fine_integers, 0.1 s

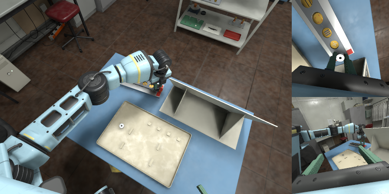R 422 -40 289, 2 100 -7, 100 -2 -4, 110. L 671 413 59, 0 0 -100, 99 -11 0, 24. Base. Camera 364 67 783, 26 39 -88, 84 -54 1
42234,-4040,28890,-12942,-12183,-11564,11000,67135,41278,5870,-23408,-20952,95,2358,0,0,0

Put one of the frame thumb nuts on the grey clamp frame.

42237,-4025,28901,-12941,-12186,-11569,11000,67259,41304,5873,-27640,-14902,92,54,4,1,0
